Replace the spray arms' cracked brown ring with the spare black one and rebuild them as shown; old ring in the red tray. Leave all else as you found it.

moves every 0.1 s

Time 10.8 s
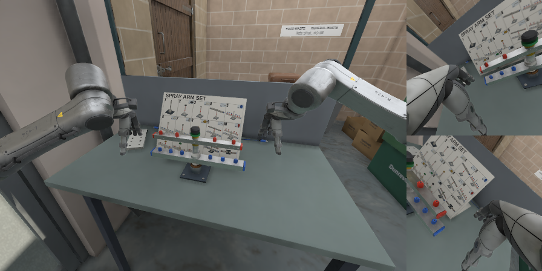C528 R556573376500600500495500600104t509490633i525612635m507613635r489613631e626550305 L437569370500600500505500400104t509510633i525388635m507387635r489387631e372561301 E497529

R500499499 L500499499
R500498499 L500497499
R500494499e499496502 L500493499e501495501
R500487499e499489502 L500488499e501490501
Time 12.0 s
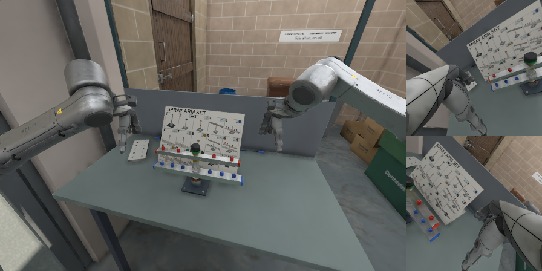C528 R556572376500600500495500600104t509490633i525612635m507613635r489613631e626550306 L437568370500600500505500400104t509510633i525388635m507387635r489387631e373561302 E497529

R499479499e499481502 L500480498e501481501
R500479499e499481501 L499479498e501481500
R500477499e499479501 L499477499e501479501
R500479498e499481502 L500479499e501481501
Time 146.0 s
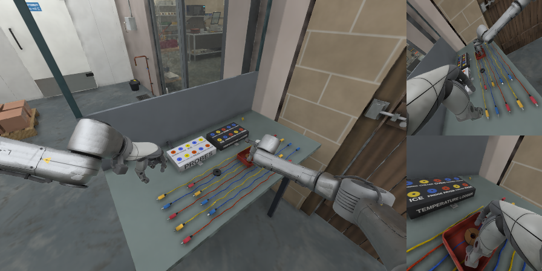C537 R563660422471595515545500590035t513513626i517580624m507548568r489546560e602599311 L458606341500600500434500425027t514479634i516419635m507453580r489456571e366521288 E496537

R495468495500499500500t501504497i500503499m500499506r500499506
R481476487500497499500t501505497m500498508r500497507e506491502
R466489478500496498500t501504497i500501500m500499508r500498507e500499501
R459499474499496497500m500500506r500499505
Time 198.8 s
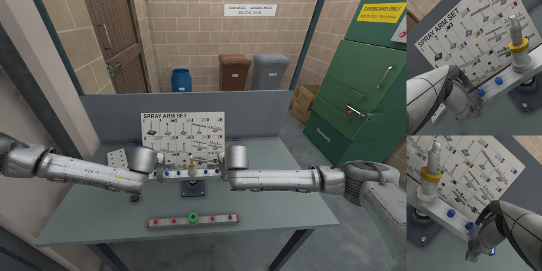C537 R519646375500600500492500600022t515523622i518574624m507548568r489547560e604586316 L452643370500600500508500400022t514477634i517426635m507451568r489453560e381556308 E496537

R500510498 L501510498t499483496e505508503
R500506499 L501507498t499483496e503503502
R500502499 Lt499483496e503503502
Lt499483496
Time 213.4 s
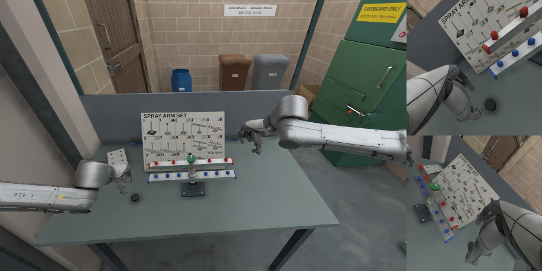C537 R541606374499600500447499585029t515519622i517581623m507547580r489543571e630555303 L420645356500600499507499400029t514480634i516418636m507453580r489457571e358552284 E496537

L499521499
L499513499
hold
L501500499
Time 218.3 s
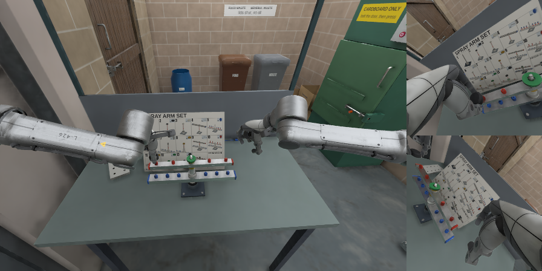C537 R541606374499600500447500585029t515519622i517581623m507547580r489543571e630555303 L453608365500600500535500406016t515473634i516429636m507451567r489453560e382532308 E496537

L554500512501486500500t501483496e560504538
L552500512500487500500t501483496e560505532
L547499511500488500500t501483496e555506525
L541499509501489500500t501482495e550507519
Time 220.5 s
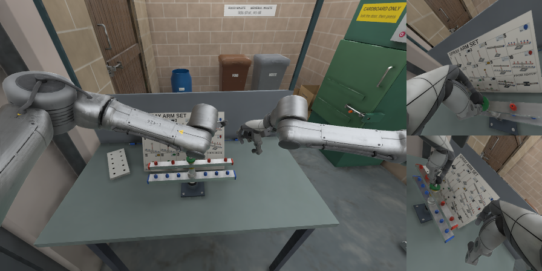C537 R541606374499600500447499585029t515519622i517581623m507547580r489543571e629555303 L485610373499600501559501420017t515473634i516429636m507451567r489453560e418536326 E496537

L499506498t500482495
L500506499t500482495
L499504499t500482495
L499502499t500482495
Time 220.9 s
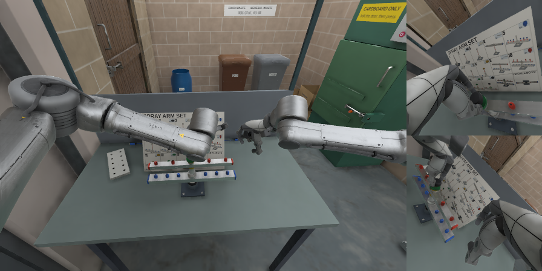C537 R541606374499600500447499585029t515519622i517581623m507547580r489543571e629555303 L485613373499600501559501419017t515473634i516429635m507451567r489453560e418538326 E496537

Lt500483496i503517495
Lt500482496
Lt500482495
Lt500482495
Lt500482495
L499499499499505499500t500483496
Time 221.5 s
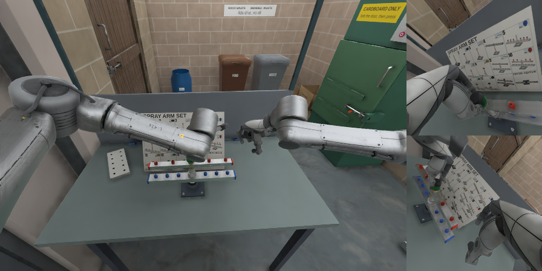C537 R541606374499600500447499585029t515519622i517581623m507547580r489543571e629555303 L485613373499600500559501419017t515473634i516429636m507451567r489453560e418538326 E496537

L499499499499513499500t500483496
L499499499500530499500t500482495
L499499499500546499500t500482495e463498488
L499499499500553500500t500482496
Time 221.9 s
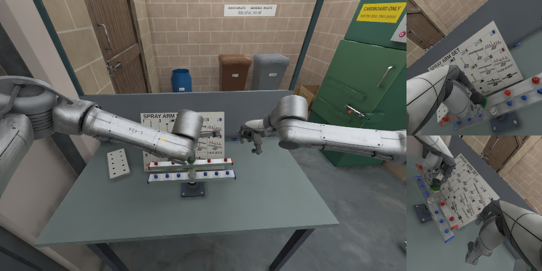C537 R541606374499600500447499585029t515519622i517581623m507547580r489543571e629555303 L485613373500600499513499401017t515473634i516429636m507451567r489453560e408537323 E496537

L499499499500555499500t500482496e460497483
L499499498500556499500t500482496
L499499498500554499500t500482495e478487487
L499499498500544499500t500482495
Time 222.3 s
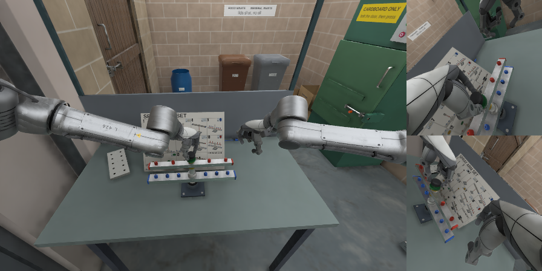C537 R541606374499600500447499585029t515519622i517581623m507547580r489543571e630555303 L485613373499600500439499421016t515473634i517429636m507451567r489453560e395533317 E496537

L499499498499534499500t500482495e505475497
L499500498499530499500t500483496e518465500
L499499499500528499500t500483496
L498499500500526500500t500483496e513492504
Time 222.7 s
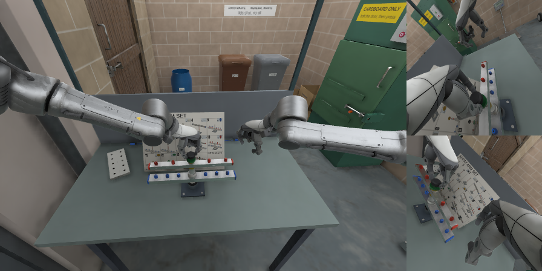C537 R541606374499600500447499585029t515519622i517581623m507547580r489543571e629555303 L485613373499600500411499454016t515473634i517429636m507451567r489453560e399520316 E496537

L499499499500525500500t500483496e495529506
L498499499500525500500t500483495e487547506
L498499499500527500500t500482495
L498499499499536501500t500482495
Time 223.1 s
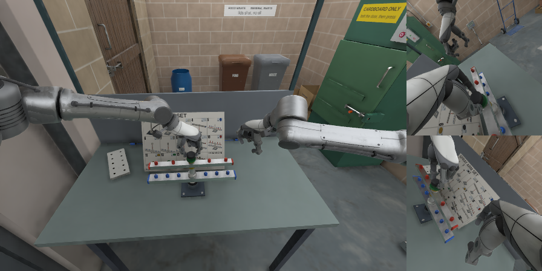C537 R541606374499600500447499585029t515519622i517581623m507547580r489543571e630555303 L485613373499600501400499491016t515472634i517428636m507451567r489453560e397533318 E496537

L499499498499547501500t500483496e524540515
L499499498499553500500t500483496
L498499499499555500500t500483496
L498499499499556501500t500483496e560518519
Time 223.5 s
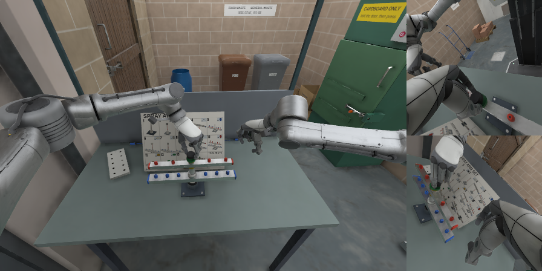C537 R541606374499600500447499585029t515519622i517581623m507547580r489543571e630555303 L485613372501600501422500562016t515472634i517428636m507451567r489453560e409547324 E496537

L498499498500555501500t500486496i502516495
L498499498500538501500t500494499i501507499
L498499498499517502500t500501500i501500500
Li500499500
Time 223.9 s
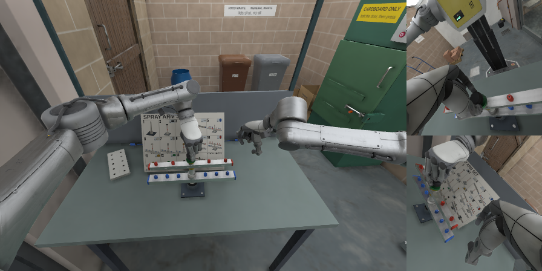C537 R541607374499600500447499585029t515519622i517581623m507547580r489543571e629555303 L485614372501600500457500590019t514474634i517427636m507451567r489453560e425551328 E496537

L498499499500501501500i500499500
Lt500501500i500499500
Lt500502500i500498500
Lt499506500i500494500m500501503r500501502
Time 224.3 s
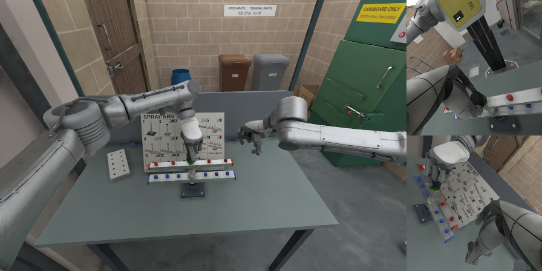C537 R541607374499600500447499585029t515519622i517581623m507547580r489543571e629555303 L485614372500600500457500590021t514476634i517424636m507452568r489453560e426551328 E496537

Lt499507500i500492500m500501506r500502505
Lt500504500m499501506r500501506
Lm499500507r500501506
L498499498i500500499m500500506r500501505
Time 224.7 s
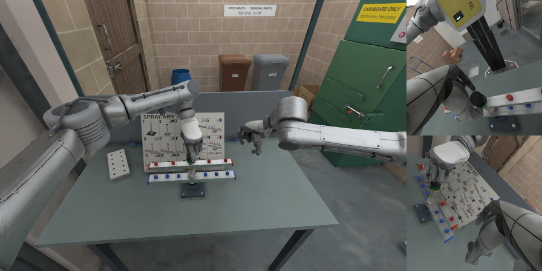C537 R541607374499600500447499585029t515519622i517581623m507547580r489543571e629555303 L485614372500600500457500590029t513481634i517417636m507453576r489455568e426551328 E496537

Lm500500505r500501504
hold
hold
L499499498500478500500e481496498
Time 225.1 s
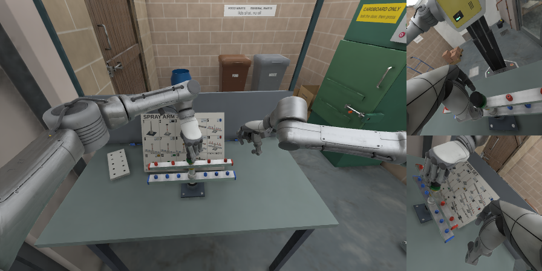C537 R541607374499600500447499585029t515519622i517581623m507547580r489543571e629555303 L485614372500600500454500589029t513481634i517418635m507453580r489456571e426551328 E496537

L499499498501455500500
L497498498501444500500e444489487
L498498498500443499500
L499498499500443499500e456477482
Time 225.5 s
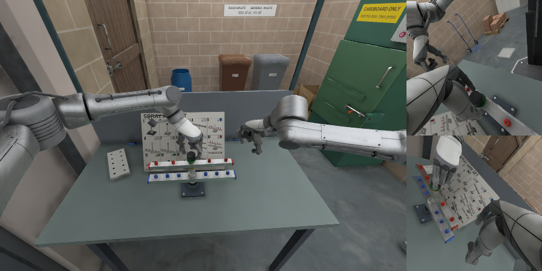C537 R541606374499600500447499585029t515519622i517581623m507547580r489543571e630555303 L485613372498600500404498529029t513481634i517418635m507453580r489456571e406545323 E496537

L500499500501445499500
L501498499501455498500e483462487
L501498498501465498500
L499499499501470499500
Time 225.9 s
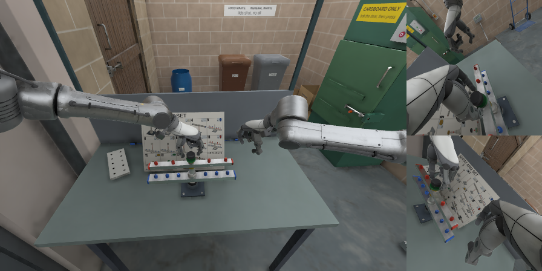C537 R541606374499600500447499585029t515519622i517581623m507547580r489543571e630555303 L485613373498600499405498468029t513481634i517418635m507453580r489456571e397529317 E496537

L499499499501471499500e500481495
L500499497500470499500e487513497
L500500497500468499500e479542499
L498500499501467499500e485547501
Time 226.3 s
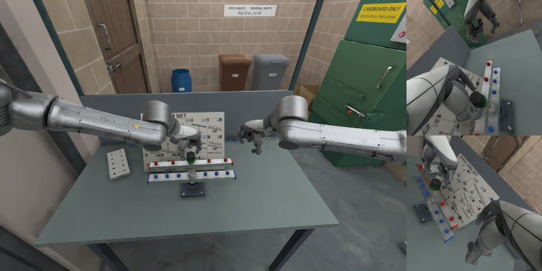C537 R541606374499600500447499585029t515519622i517581623m507547580r489543571e630555303 L485613372499600498429498430029t513481634i517418635m507453580r489456571e393531316 E496537

L498500500502460500500
L500499500501451500500
L501499500501445500500
L500499499501445501500t500499500e536508518
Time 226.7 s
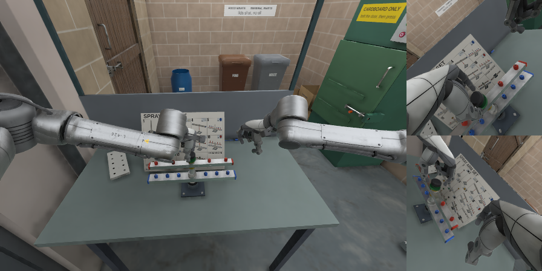C537 R541606374499600500447499585029t515519622i517581623m507547580r489543571e630555303 L485613373501600499492499400029t513481634i517418635m507453580r489456571e397543319 E496537

L499499499501450501500t501496500i500503500
L499499499501458501500t501495500i500504500
L499499498500467501500
L498499498500474502500t501496500i500504500e525501508
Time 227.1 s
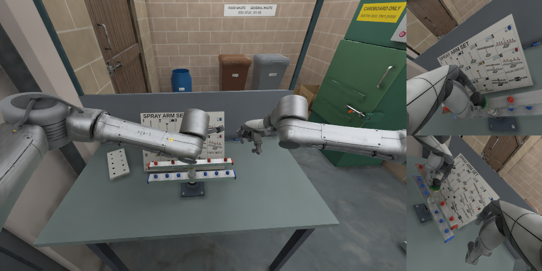C537 R541606374499600500447499585029t515519622i517581623m507547580r489543571e629555303 L485613373502600500548499412023t514476634i517421635m507453580r489456571e410545325 E496537

L498499498499483502500t501496500
L499499499499491501500t500501500i500503500
L499499499500496500500i500503500
L499500499500498500500i500503501
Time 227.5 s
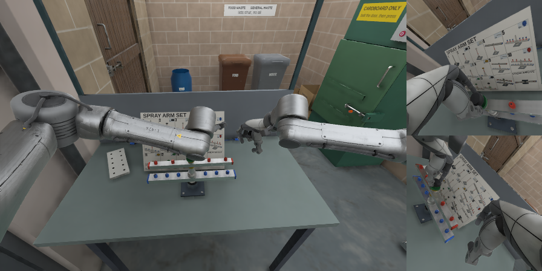C537 R541605374499600500447499585029t515519622i517581623m507547580r489543571e629554303 L484612373501600500559499419021t514477634i517425635m507453580r489456571e415545326 E496537

Li499503500
L499499499500499501500i499505500
Li500506500
Li500505500
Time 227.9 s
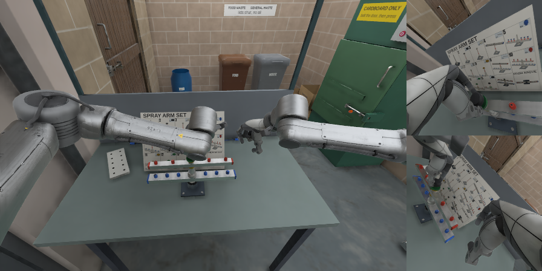C537 R541605374499600500447499585029t515519622i517581623m507547580r489543571e629555303 L484612373500600500560500420020t514477634i516429636m507453580r489456571e415545326 E496537

L500499498500515499500t500497500i500503499
L500499498500538499500t501490498i501509497m500500499r500500499e467496490
L499499498500553500500t501484497i502515495m500500496r500500497
L499499498500557500500t501483496i503518495e457496483
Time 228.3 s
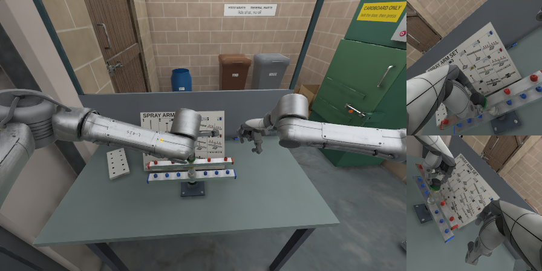C537 R541605374499600500447499585029t515519622i517581623m507547580r489543571e629554303 L485612373499600499508499400017t515474634i516430635m507453577r489456569e405543323 E496537

L499499497500557499500t501483496m500500497r500500497
L499499497500557499500t501483496i503518494m500500497r500500497e467489483
L498499497500552499500t501484496m500500497r500500497
L498499497499545499500t501485496m500500497r500499497e496473494
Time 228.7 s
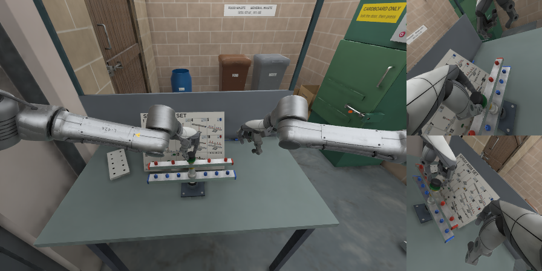C537 R541606374499600500447499585029t515519622i517581623m507547580r489543571e630555303 L485613372498600500435499424016t515473634i516429636m507453573r489456565e392539316 E496537

L498499498499540499500t501485496m500500497r500499497
L498499499499537499500t501486497m500500497r500499497
L498499499500534499500t501485497m500500497r500499497e511495505
L498499499500532499500t501485497m500499497e502526506
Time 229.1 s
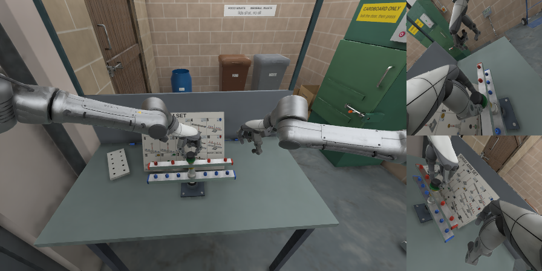C537 R541606374499600500447499585029t515519622i517581623m507547580r489543571e629555303 L485613373499600501406499467016t515473634i516429635m507452569r489454561e395530316 E496537

L498499499499536500500t501485496r500499499e501552508
L497499498499545500500t501484496
L497499498499553500500t501485496
L498499498499557500500t500486497
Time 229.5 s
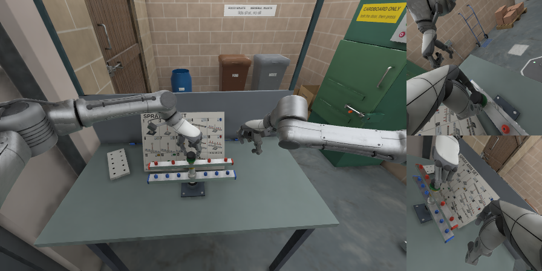C537 R541606374499600500447499585029t515519622i517581623m507547580r489543571e630555303 L485613372500600501406499534016t515472634i516428635m507452568r489454560e400548321 E496537

L498499498499558500500t500487497e559516520
L498499498499558501500t500486497e566503518
L498499498499549501500t500492498i502512497
L498498498499528501500t500499500i500502500
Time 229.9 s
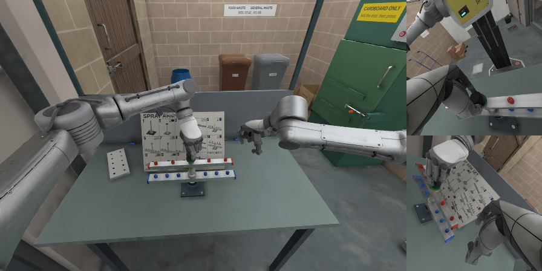C537 R541606374499600500447499585029t515519622i517581623m507547580r489543571e629555303 L485613372501600500453500588017t515473634i516428635m507452568r489454560e422551328 E496537

L497499498500510501500t500500499i500499500
L497499498500503501500t500500499i500499500
Lt500501500
Li501500500
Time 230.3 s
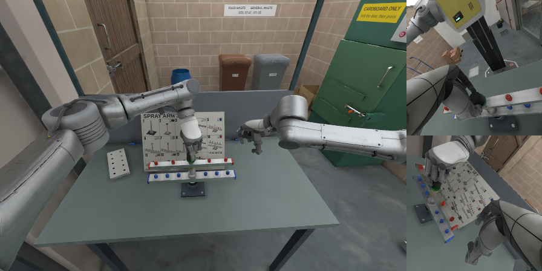C537 R541606374499600500447499585029t515519622i517581623m507547580r489543571e629555303 L484613372500600500457500591019t515474634i516425636m507452568r489454560e426552328 E496537

Lt499504500i500497499
Lt499507500i500491499m500501505r500502504
Lt499505500i500492500m500501506r500501506
Li500496500m500500506r500501506
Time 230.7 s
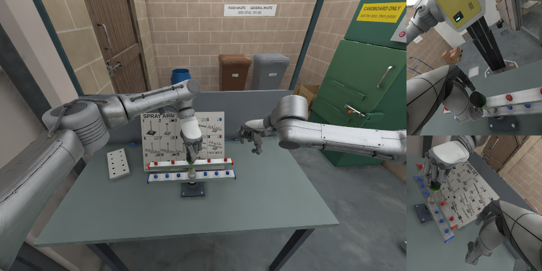C537 R541606374499600500447499585029t515519622i517581623m507547580r489543571e629555303 L484613372500600500457500591029t514480634i516417635m507453573r489455565e426552328 E496537

Lm500500506r500501506
L499499498500499500500m500500506
L499499499500486500500r500501503e490497499
L499499499500465500500
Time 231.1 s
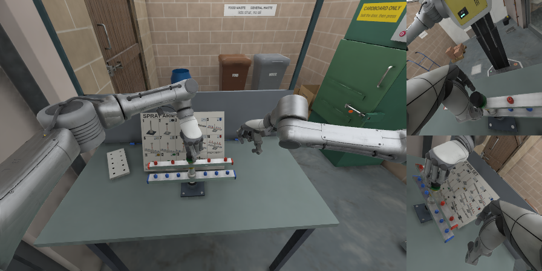C537 R541605374499600500447499585029t515519622i517581623m507547580r489543571e629554303 L484613372499600500445499583029t514480634i516418635m507453580r489456571e423550328 E496537

L498499499501450500500
L498498498501444499500e444491484
L499498498500443499500
L500499499501444499500e460473482
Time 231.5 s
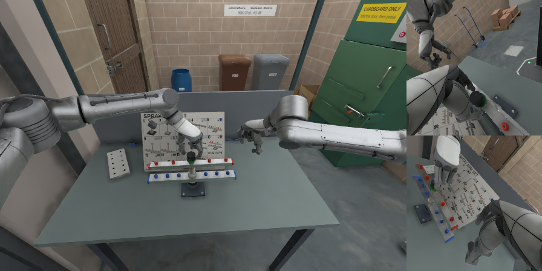C537 R541606374499600500447499585029t515519622i517581623m507547580r489543571e630555303 L485613372498600499402498518029t514480634i516418635m507453580r489457571e403546322 E496537

L501500499501449498500
L500498499501458498500e489458489
L499499499501464498500
L499498499501467499500e498481495
